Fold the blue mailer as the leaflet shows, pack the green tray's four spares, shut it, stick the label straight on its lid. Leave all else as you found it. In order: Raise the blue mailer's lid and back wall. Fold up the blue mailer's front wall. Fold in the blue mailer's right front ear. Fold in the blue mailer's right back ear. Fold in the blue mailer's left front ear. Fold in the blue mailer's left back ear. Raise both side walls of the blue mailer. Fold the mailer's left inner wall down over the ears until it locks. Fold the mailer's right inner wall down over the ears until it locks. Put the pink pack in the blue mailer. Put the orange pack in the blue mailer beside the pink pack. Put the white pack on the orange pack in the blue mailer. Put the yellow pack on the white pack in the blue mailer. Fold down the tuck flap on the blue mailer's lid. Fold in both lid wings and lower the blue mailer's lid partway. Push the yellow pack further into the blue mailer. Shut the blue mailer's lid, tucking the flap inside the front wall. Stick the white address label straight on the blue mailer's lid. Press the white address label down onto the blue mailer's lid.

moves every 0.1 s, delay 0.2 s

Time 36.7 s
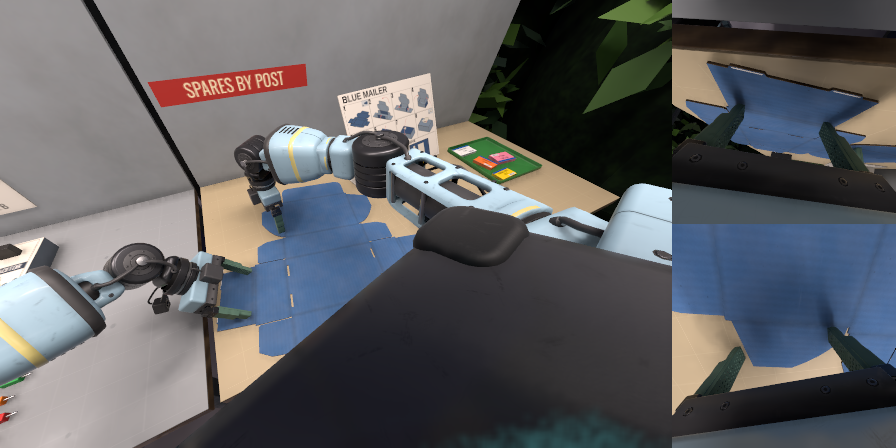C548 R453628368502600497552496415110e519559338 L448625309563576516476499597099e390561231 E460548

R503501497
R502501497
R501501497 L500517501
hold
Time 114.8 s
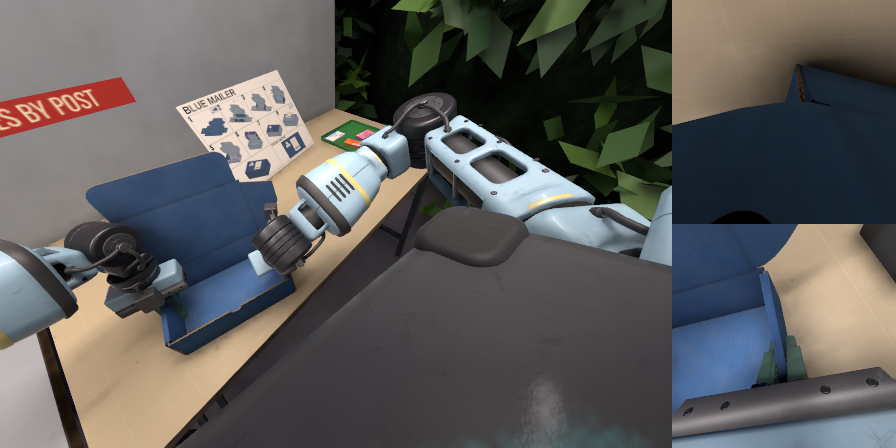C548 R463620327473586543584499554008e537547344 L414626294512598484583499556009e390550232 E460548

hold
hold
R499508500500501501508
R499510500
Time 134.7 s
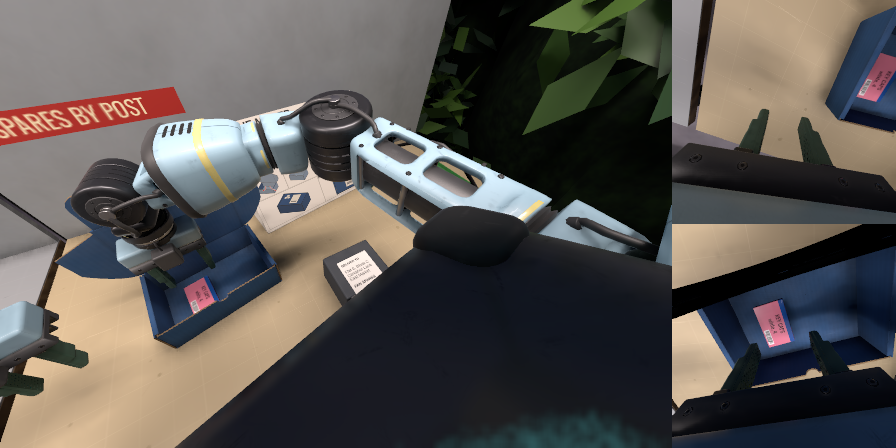C548 R428604310500600501584500554065e500540326 L399598264500600500577500564040e375531192 E460548

R553495533499524499500
R553494533500524499500
R553494533500524499500
R551495532499525500500e555496513
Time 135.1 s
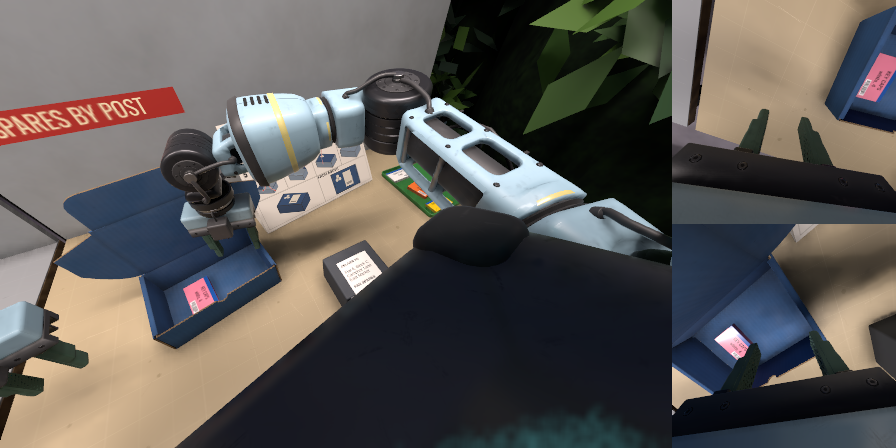C548 R450601324500600500597500522065e521537339 L399597264500600500577500564040e375531192 E460548

R546497528499530500500e549496508
R540499523500536499500e541497504
R532501518500543499500e533499502
R526502515500548499500e525499500
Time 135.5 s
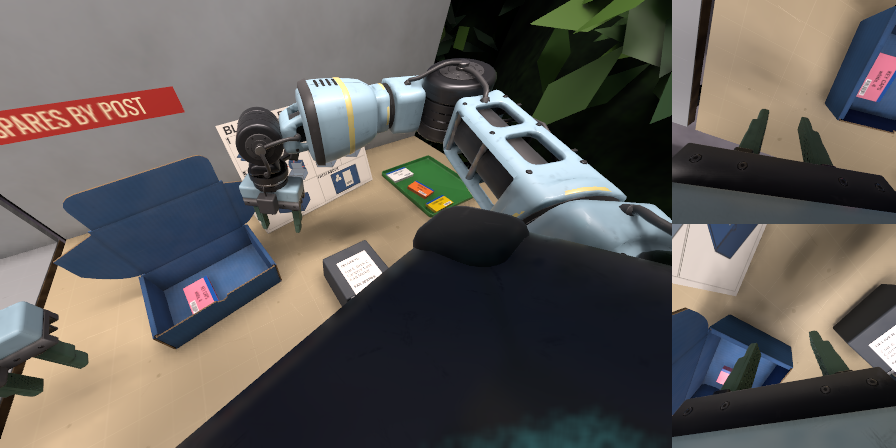C548 R471599336499600500598501480065e544535345 L399597264500600500577500564040e375531192 E460548

R525503513499550499500
R525502514500549500500
R532506517500544499500
R537503523500537500500
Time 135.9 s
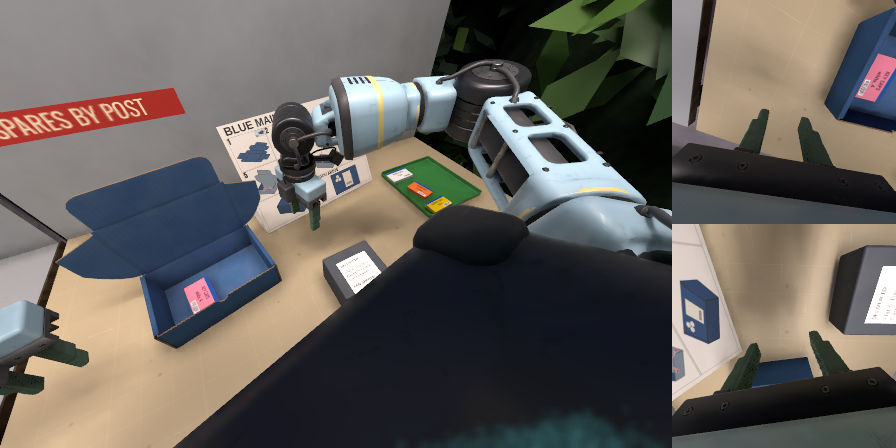C548 R483601343500600500561500421065e557536345 L399598264500600500577500564040e375531192 E460548

R544504529500529500500
R549505532500523500500e542504490
R552505534500521500500e543503487
R552504534500520500500
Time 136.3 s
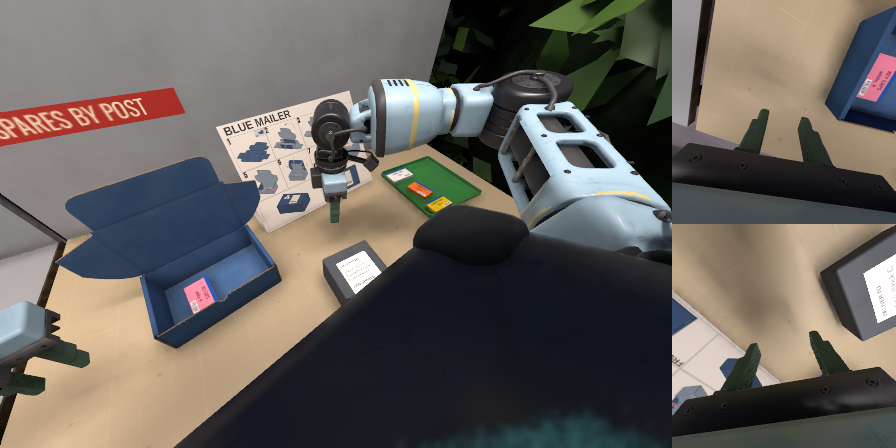C548 R500602353500600500514500401065e573538343 L399598264500600500577500564040e375532192 E460548

R551504535500520500500
R552505535500521499500
R552505535500521499500
R551504535500520500500
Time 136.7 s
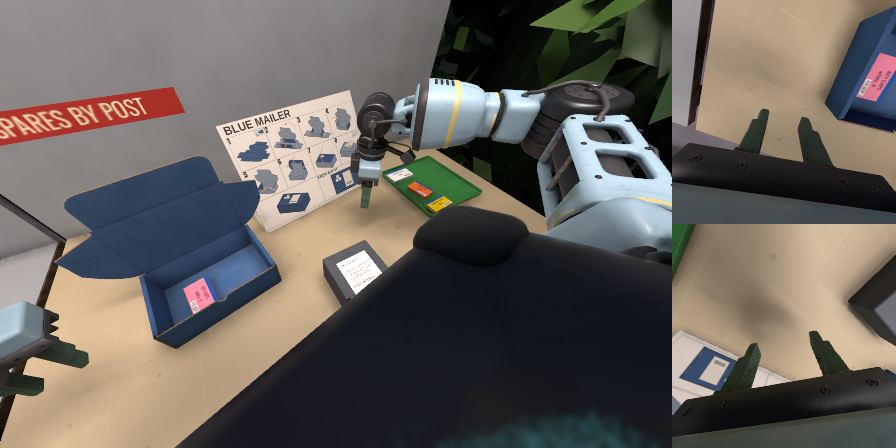C548 R525604370500600500479500402065e593541335 L399598264500600500577500564040e375531192 E460548

R551504535501520500500
R551504534501520499500
R551505534500521499500
R551505534500521500500
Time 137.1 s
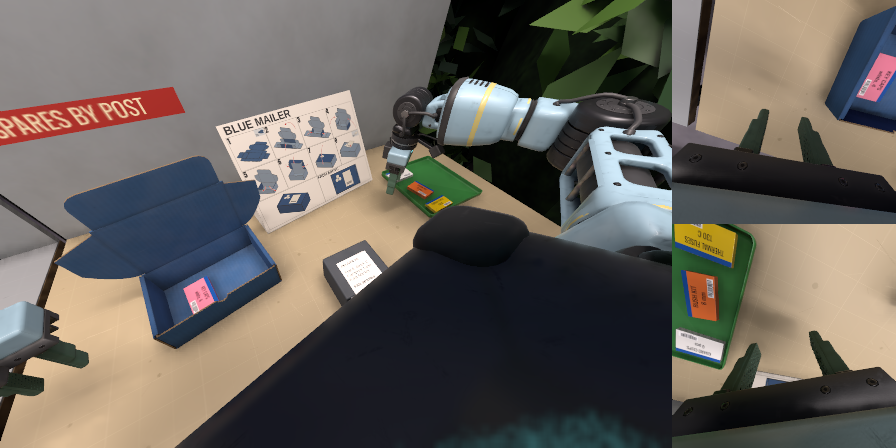C548 R545606383500600500454500411065e600543331 L399598264500600500577500564040e375531192 E460548

R547505531501519500500
R539506527501516500500e499499501
R527514519501511499500e495499504
R516521512501506499500
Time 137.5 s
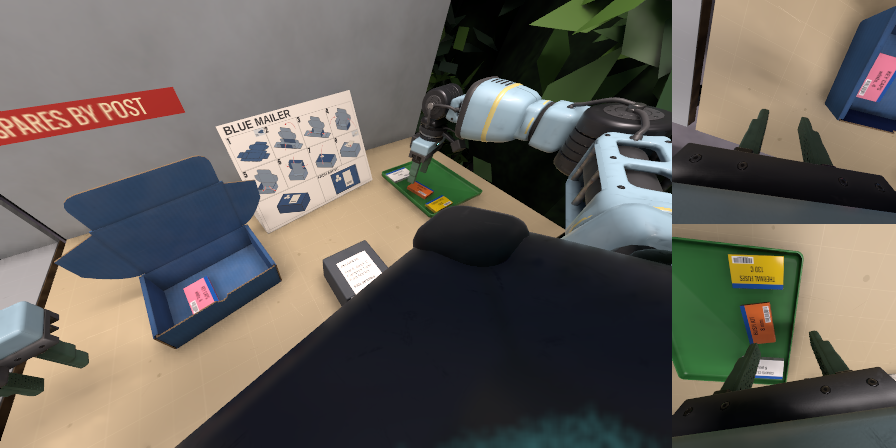C548 R566608396499600500430499429065e603545329 L399598264500600500577500564040e375531192 E460548

R508516505
R503506501500501500500
hold
hold
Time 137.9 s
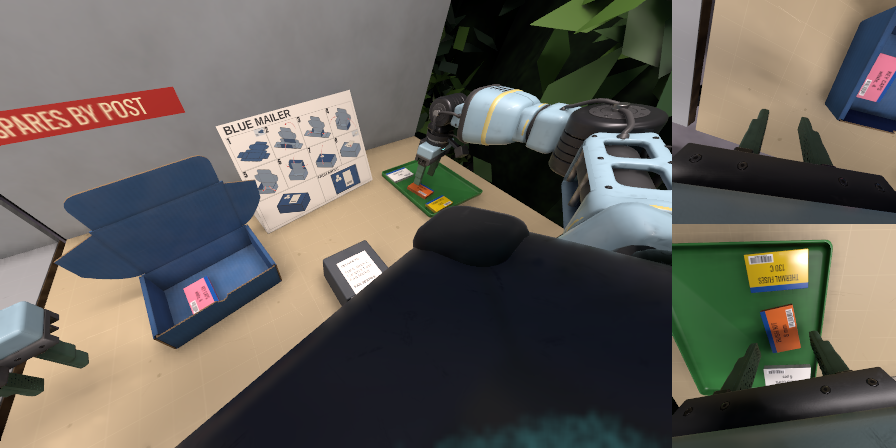C548 R573614400500600500424500435065e601545331 L399597264500600500577500564040e375531192 E460548

hold
hold
R502508500
R504516500
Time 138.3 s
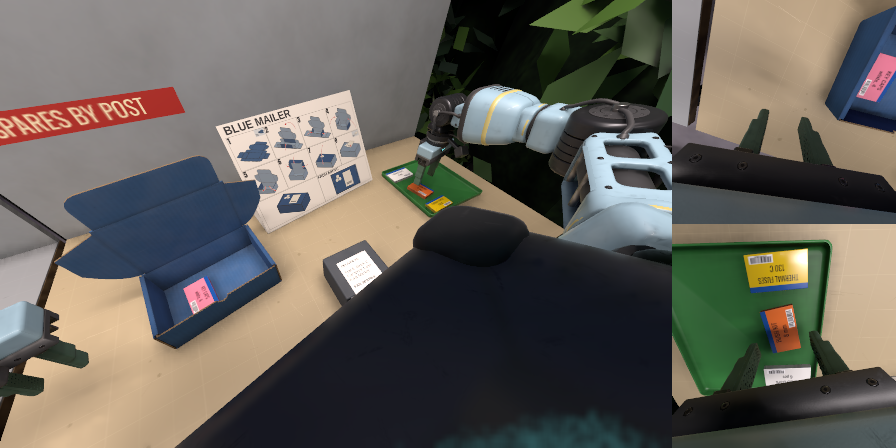C548 R573614400500600500424500435065e601545331 L399598264500600500577500564040e375531192 E460548

R503520500
R501518501
R500515500
R500513500
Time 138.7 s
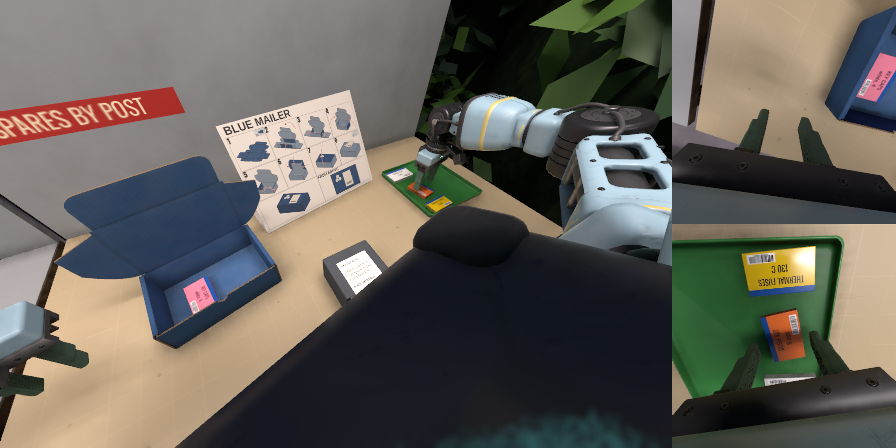C548 R574621400500600500424500435065e601546331 L399597264500600500577500564040e375531192 E460548

R500511500
R500509500
R500507500
R500504500
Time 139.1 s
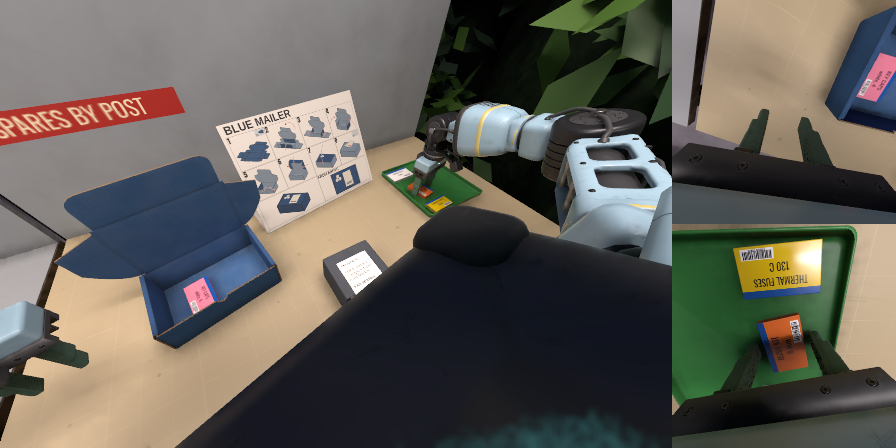C548 R574626400500600500424500435065e599548332 L399598264500600500577500564040e375531192 E460548

R500502500
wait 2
R500500500500499500477
R500499500
R500499500500500500500
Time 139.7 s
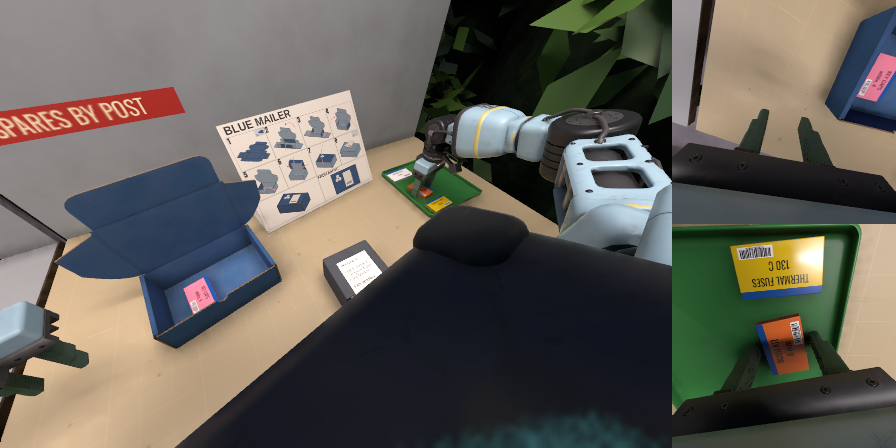C548 R574627401500600500424500435065e599548332 L399598264500600500577500564040e375531192 E460548

hold
hold
hold
R500499500500500500504
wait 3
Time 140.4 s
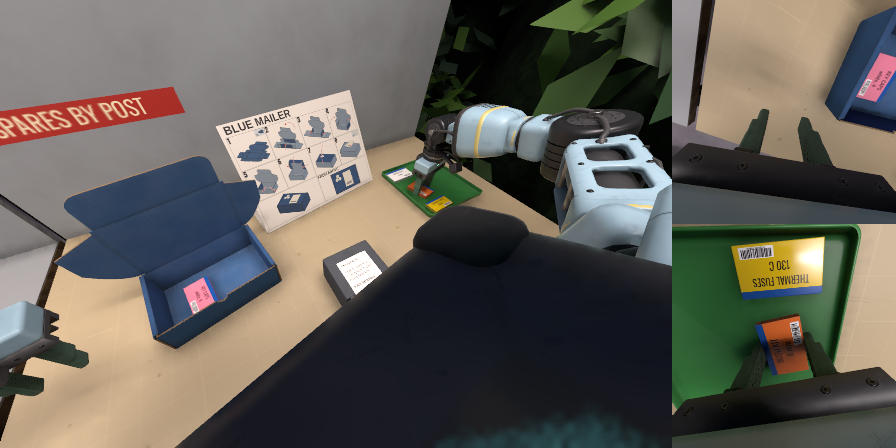C548 R574627400500600500424500435049e599548332 L399597264500600500577500564040e375531192 E460548

R500487500
R500472500
R498458499
R494454495500499500500
R480462487500492500500
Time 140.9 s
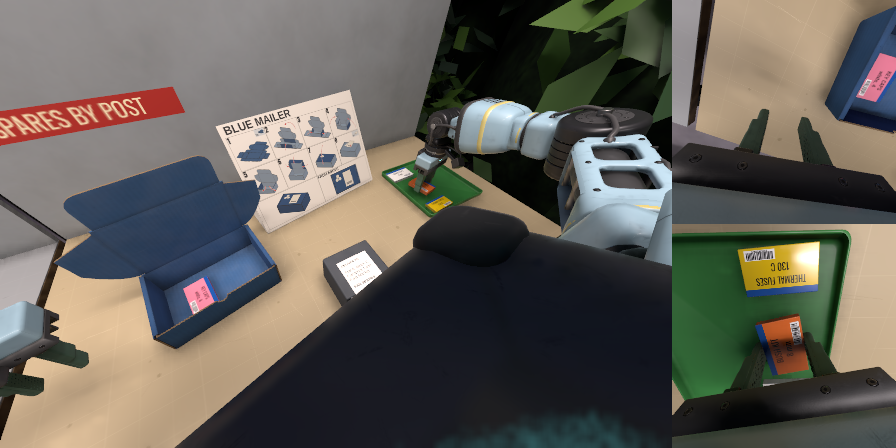C548 R574621400500600500424500435049e601547331 L399597264500600500577500564040e375531192 E460548

R465478477499485499500
R454489470499481499500
R450495466499480500500e498496502
R448497465499480501500e494494505
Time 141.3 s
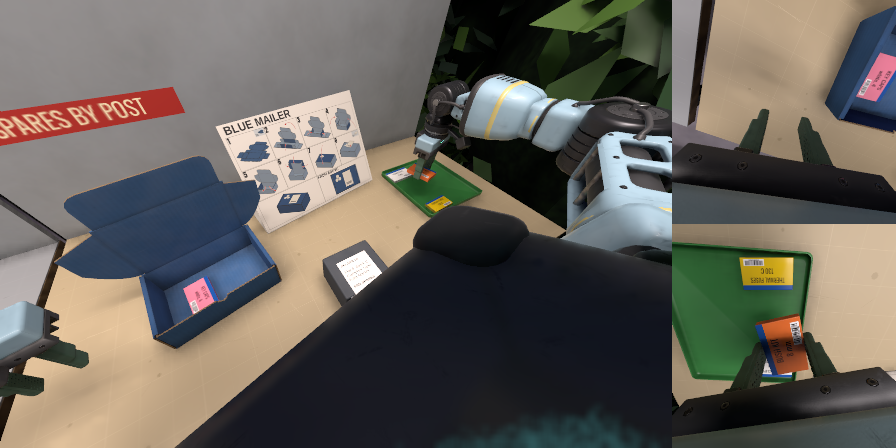C548 R565606395500600501432501427049e603544329 L399597264500600500577500564040e375531192 E460548

R447497465499480501500
R447498465499479500500
R447497465500479500500
R448497465500479501500
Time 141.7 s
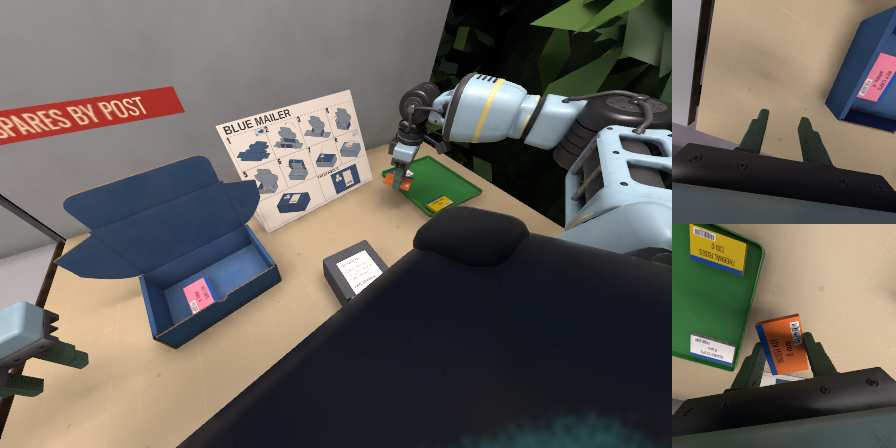C548 R543603380500600500457500410049e601542331 L399597264500600500577500564040e375531192 E460548

R447497464499479501500
R447497464499479500500e466491516
R448498465500479500500e463489515
R448497465500479500500
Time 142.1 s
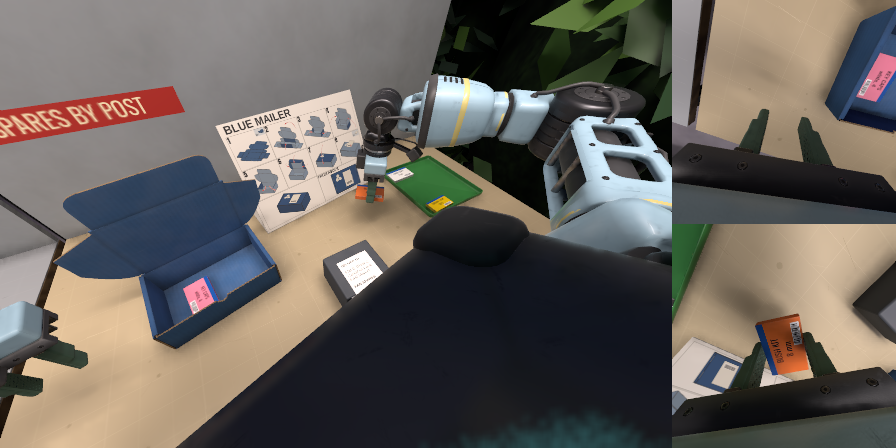C548 R520602366500600500487500401049e591540337 L399597264500600500577500564040e375531192 E460548

R449497466499479500500
R452497469499475501500
R457497473500470501500e459493506
R464496479500461501500
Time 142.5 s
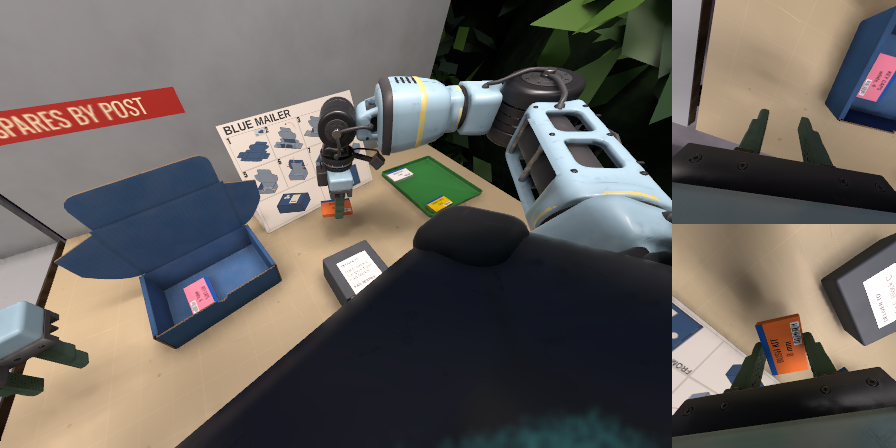C548 R498601351501600500519500402049e573537343 L399597264500600500577500564040e375531192 E460548

R471496484500453500500
R475499486500449500500
R474497487500449501500e474498500
R471498484500450501500
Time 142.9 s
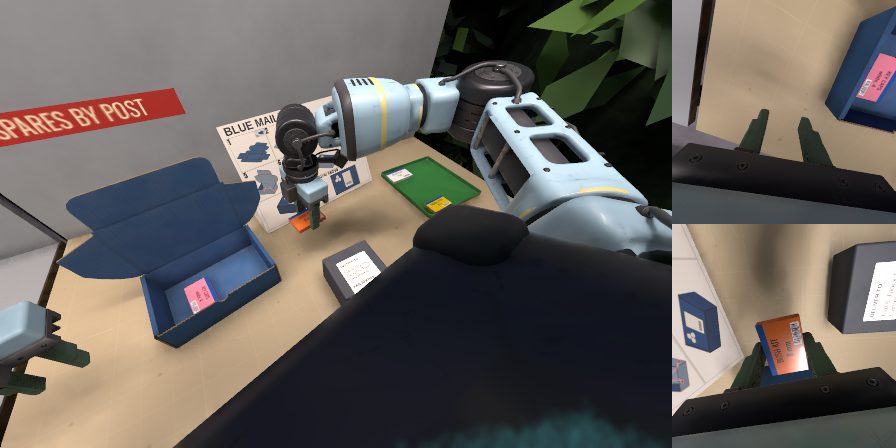C548 R480601341501600500576500435049e554536345 L399598264500600500577500564040e375532192 E460548

R465499480500452500500
R457501474501455500500
R451503469501458501500
R452503469500461501500e449502487
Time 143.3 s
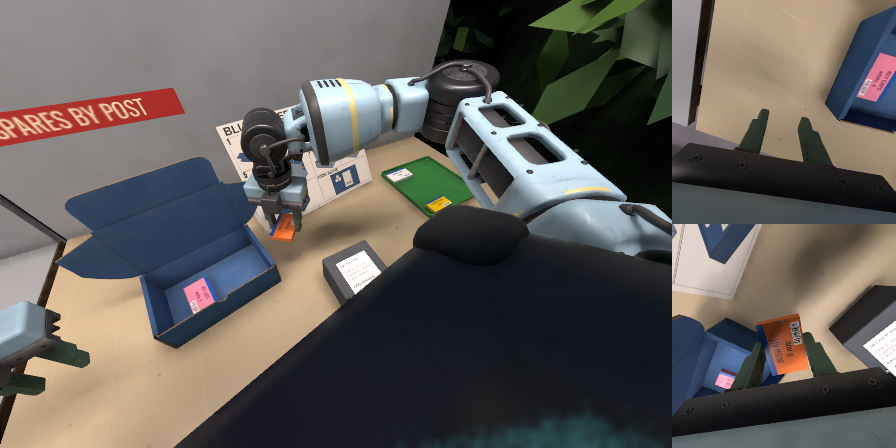C548 R468600335500600500600500494049e544536345 L399598264500600500577500564040e375532192 E460548

R456504473500466500500e454501485
R461508482500475500500
R467511490500485501500
R480507496500493501500
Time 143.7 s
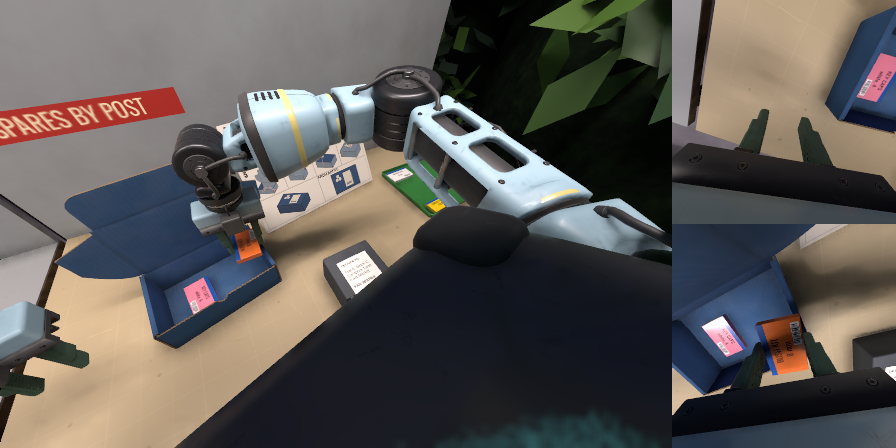C548 R448601322500600500587500550049e522536339 L399598264500600500577500564040e375531192 E460548

hold
R500500501
hold
R500500500500500500500
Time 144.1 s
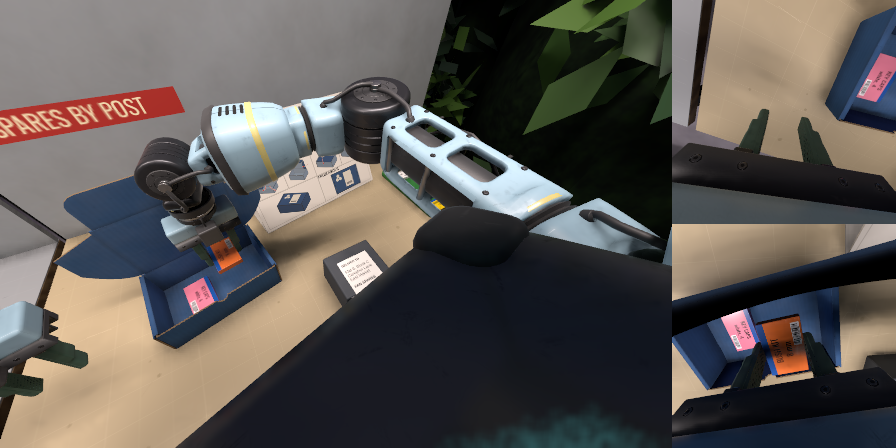C548 R439603319500600500578500562049e513539335 L399597264500600500577500564040e375531192 E460548

hold
R500507500
R502518499
R502528499
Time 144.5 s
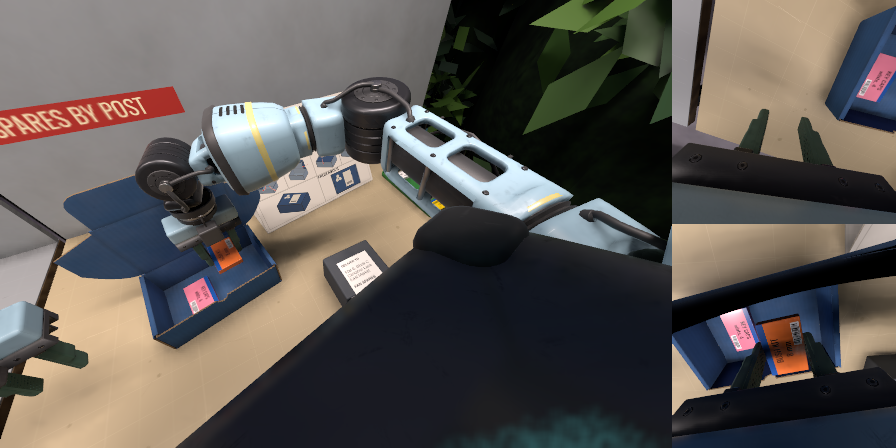C548 R439604319500600500578500562049e513539335 L399597264500600500577500564040e375531192 E460548

R501531500
R500533500
R500531500
R500526500
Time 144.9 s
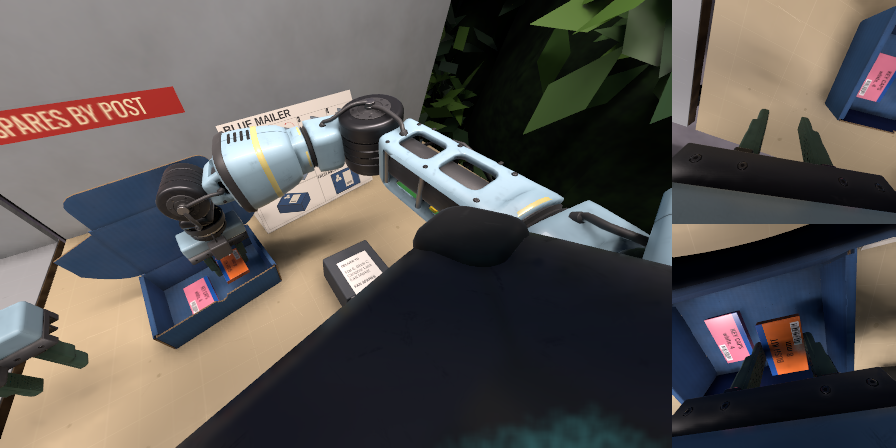C548 R440616319500600500579500562049e513545335 L399597264500600500577500564040e375531192 E460548

R500517500
R500511500
R500509500
R500507500
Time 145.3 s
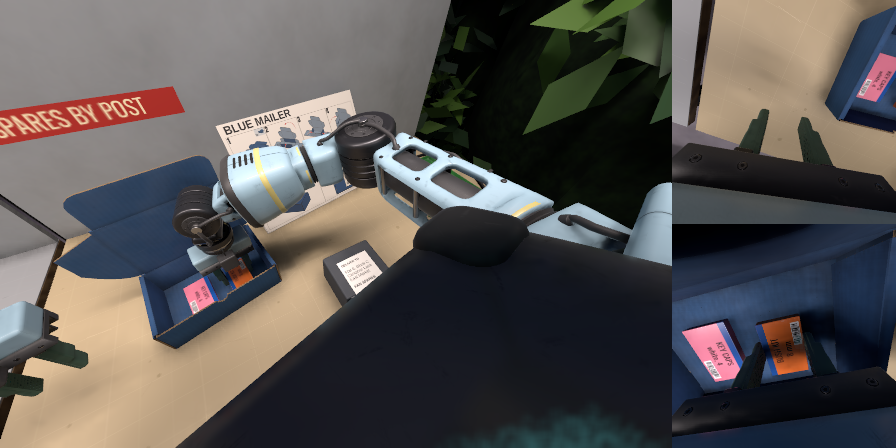C548 R440625319500600500579500562049e512551335 L399597264500600500577500564040e375531192 E460548

hold
hold
R500501500500500501512
R500499500
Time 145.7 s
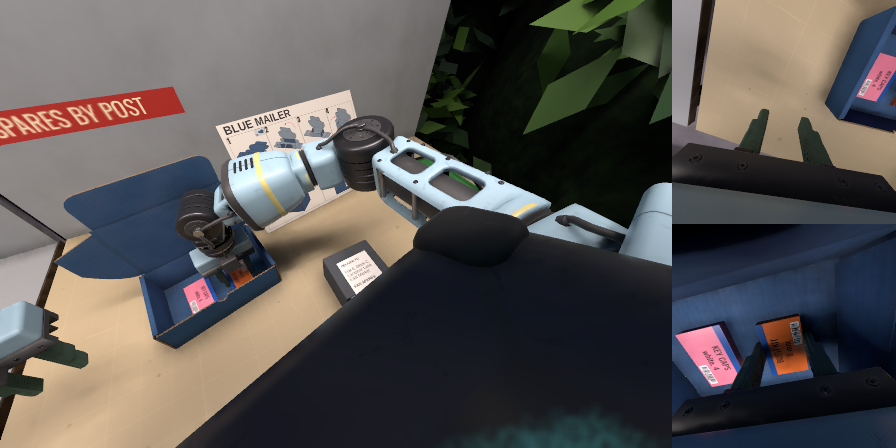C548 R440627319500600500579500562049e512552334 L399597264500600500577500564040e375531192 E460548

hold
R500496500500500500500
R500482500
R500466500
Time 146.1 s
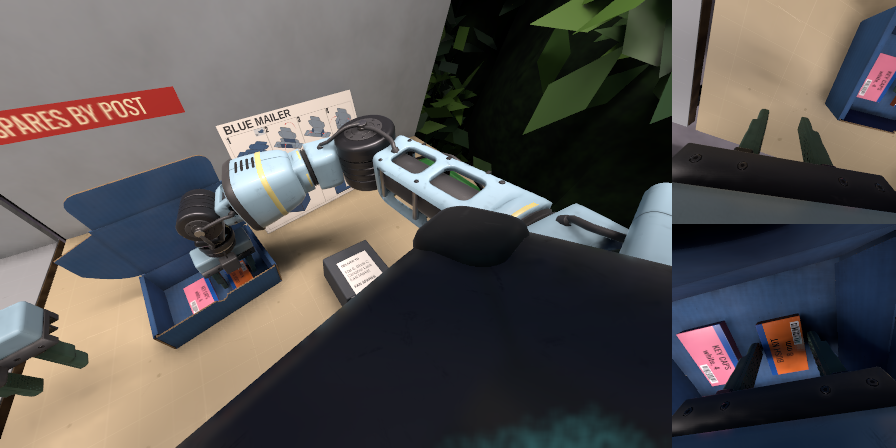C548 R440627319500600500578500562061e512552334 L399597264500600500577500564040e375531192 E460548

R501453501e505471503
R506450503500501500500
R521460511500508500500
R539476521500515499500
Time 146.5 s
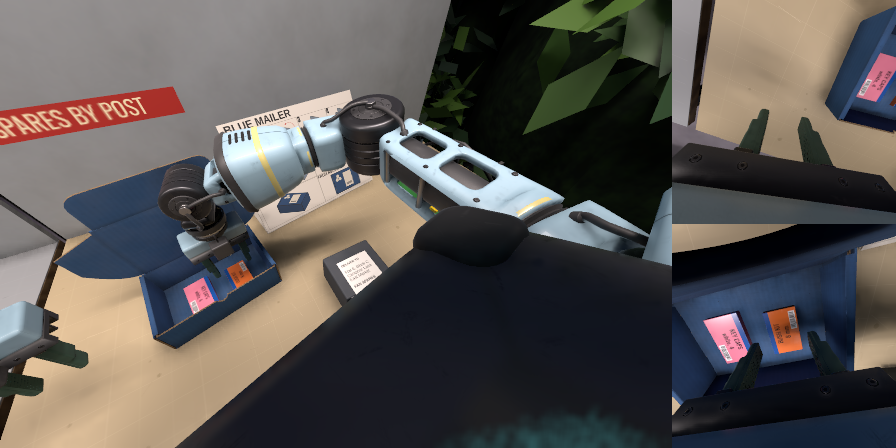C548 R440611319499600500579500562061e513545336 L399597264500600500577500564040e375531192 E460548

R550486527500519499500
R553490529499520500500
R552492531499521500500
R549494533500522499500e552495507
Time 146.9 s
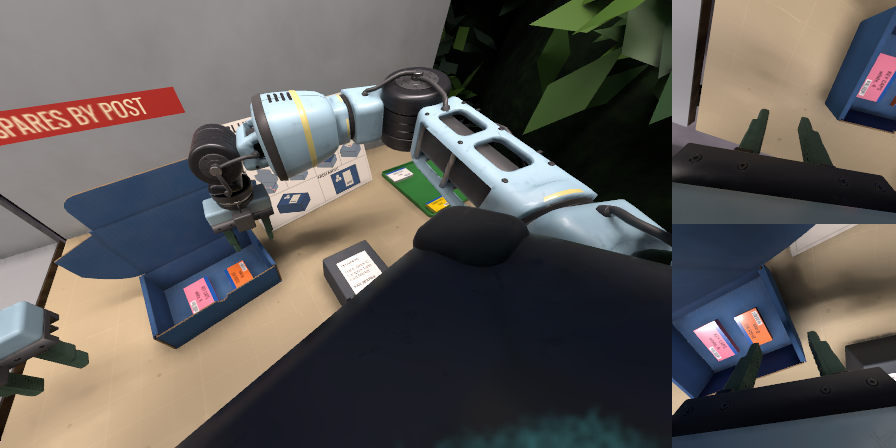C548 R460601330499600500592501539061e535537343 L399597264500600500577500564040e375531192 E460548

R542499540500527499500e543496503
R536503547500533499500
R535506551500534499500
R536506549500531499500
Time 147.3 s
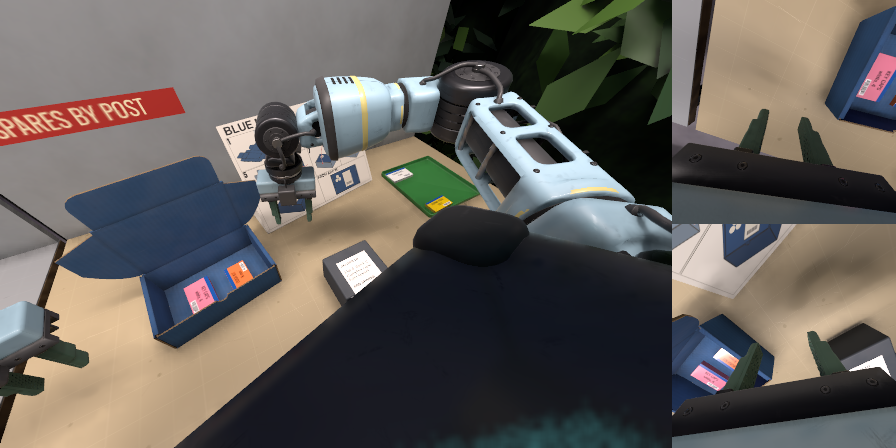C548 R477600344500600500600500506061e551536345 L399598264500600500577500564040e375531192 E460548

R540505546502524499500
R545504544503518498500
R546504542504514498500
R546504540504514497500e527500494
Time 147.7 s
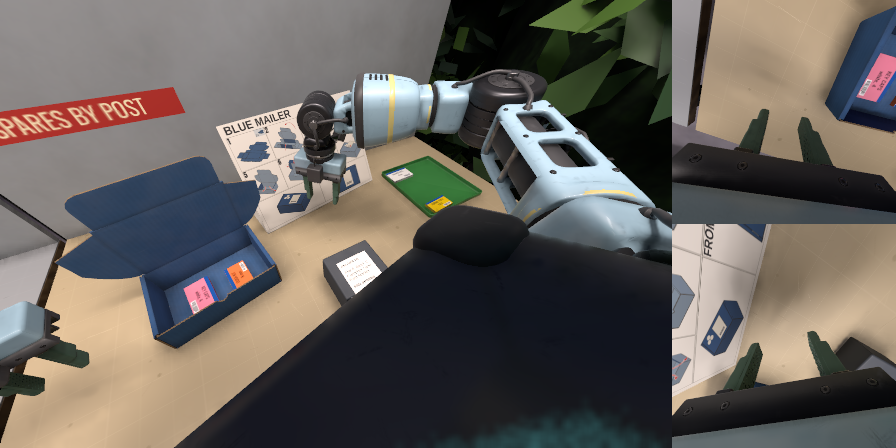C548 R494602365501600501594499465061e565538345 L399598264500600500577500564040e375531192 E460548

R547504541504514497500e523499494
R547504541503514497500
R548504541503514498500
R548505541504514497500
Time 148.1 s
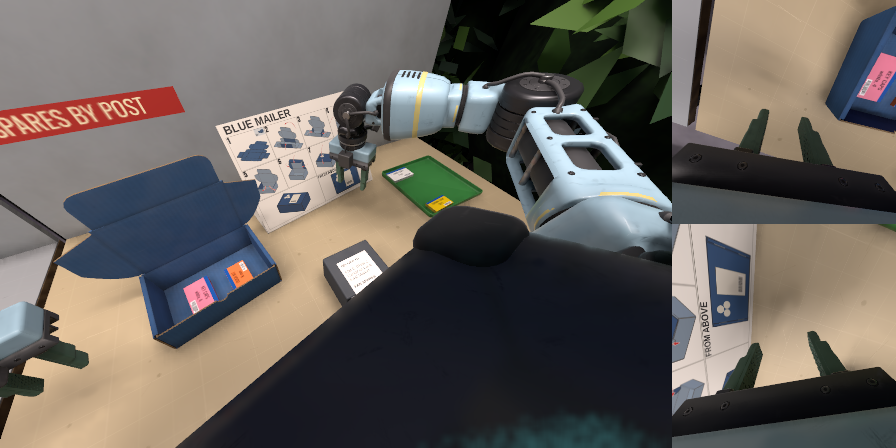C548 R514603382506600506584498446061e576539342 L399597264500600500577500564040e375532192 E460548

R547504541504514497500
R547504540504514497500
R547504540504514498500e499500501
R546503540504513498500
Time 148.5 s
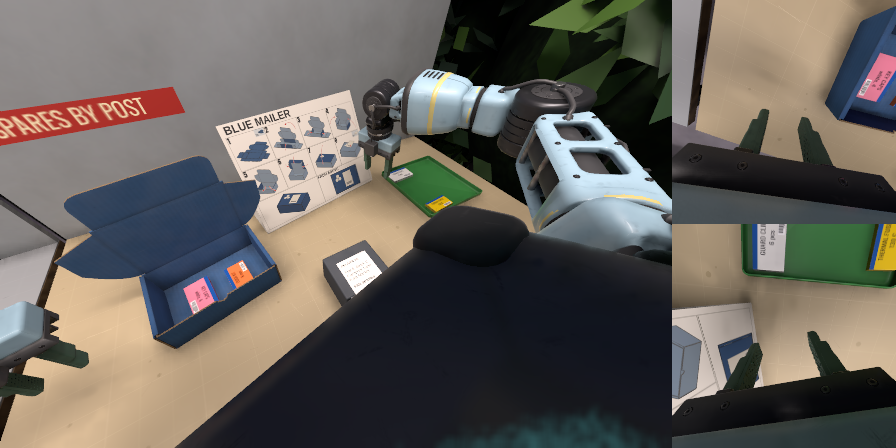C548 R535606400511599508571498429061e582541341 L399598264500600500577500564040e375531192 E460548

R543503537503513497500
R536506531503511497500
R524514523503507498500
R515522514502504499500
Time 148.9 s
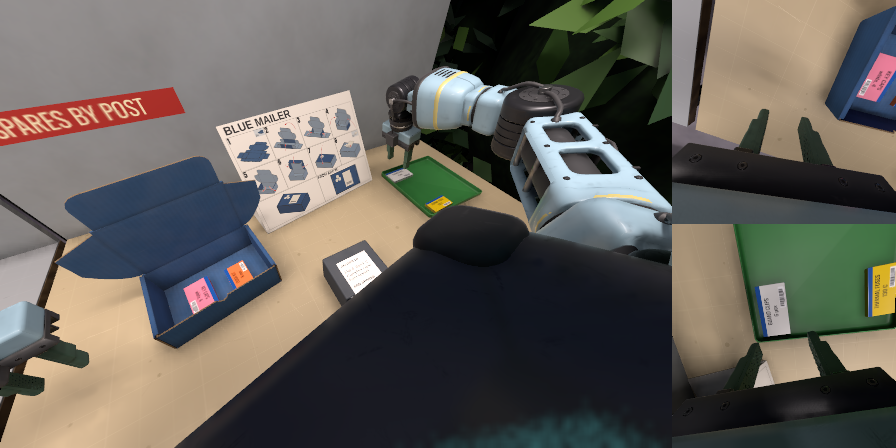C548 R556608417517598510554499416061e578543342 L399598264500600500577500564040e375531192 E460548

R506517507
hold
hold
hold
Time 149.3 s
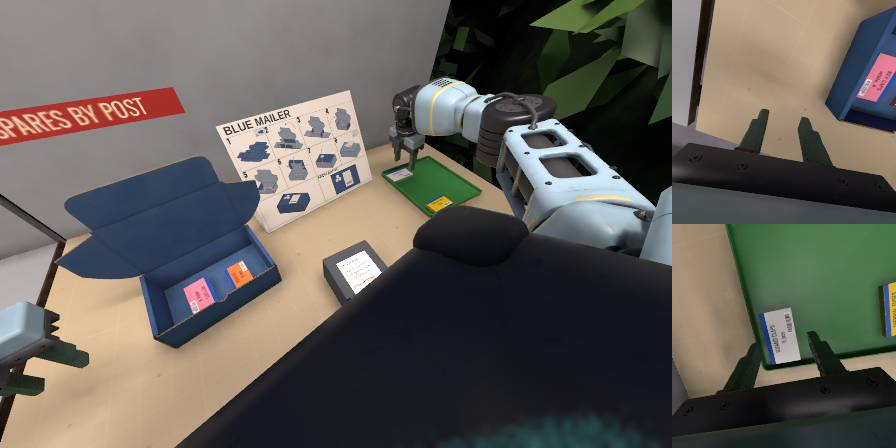C548 R561614421518598510550500414061e574547343 L399598264500600500577500564040e375531192 E460548

hold
hold
R499505503500500500460
R498510505500500500460
R498514505500500500460
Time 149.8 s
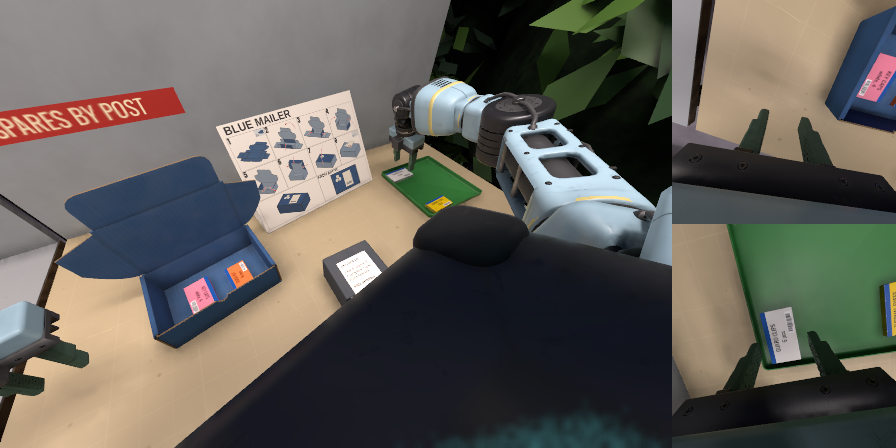C548 R560614421518598511551500414061e574547343 L399598264500600500577500564040e375531192 E460548

R500514502
R500515500
R500514500
R500512500500500500467
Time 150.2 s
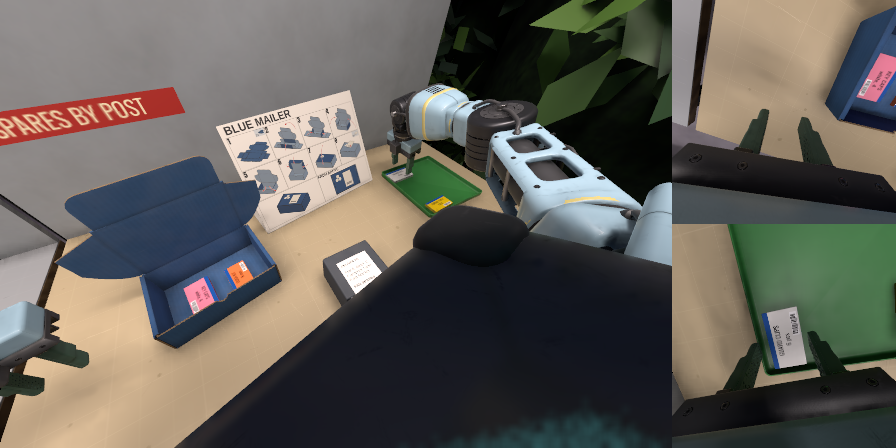C548 R560619422518598510551500414061e570550344 L399598264500600500577500564040e375531192 E460548

R500509500
R500505500
hold
hold
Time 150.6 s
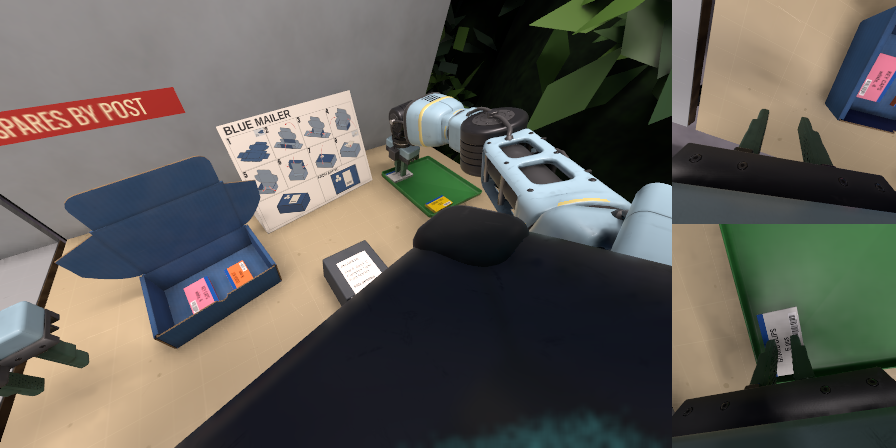C548 R560624422518598510550500414018e568552344 L399598264500600500577500564040e375531192 E460548

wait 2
R501502499 L500500500
R502503497
R503503495
R504503494
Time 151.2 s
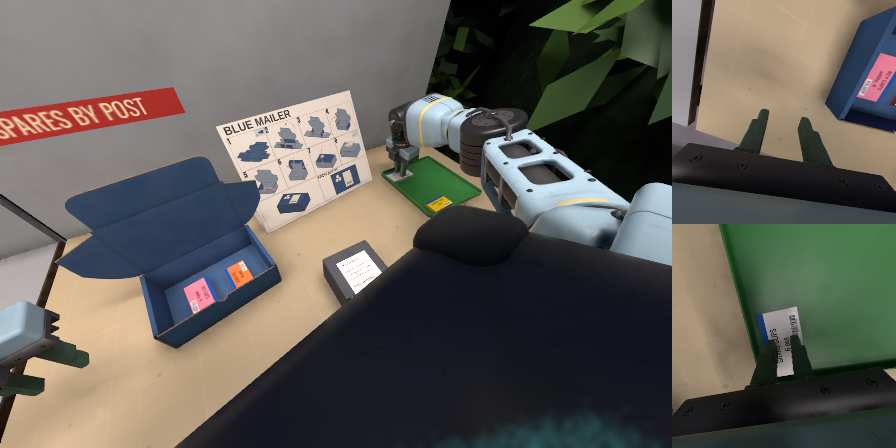C548 R560624422518598511551500414018e569552344 L399598264500600500577500564040e375531192 E460548

R504503494
R504503495
R504503497
R503502498
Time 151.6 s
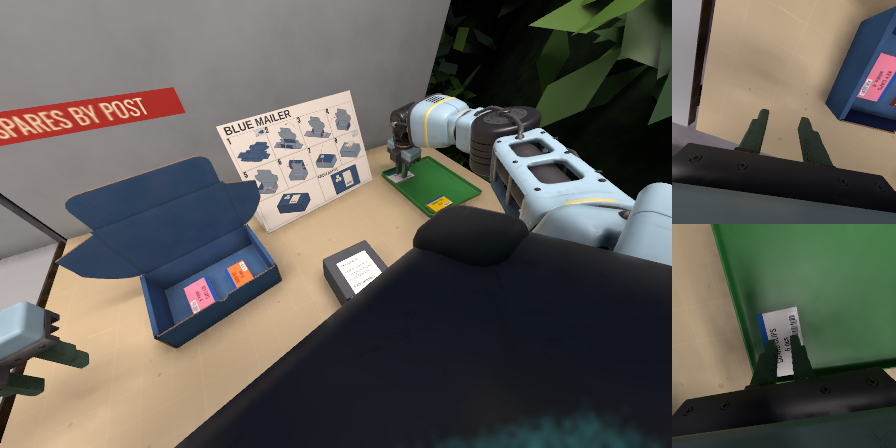C548 R561624420518598511551500414018e573551343 L399598264500600500577500564040e375532192 E460548

R502499499
R501496500
R500495501
hold
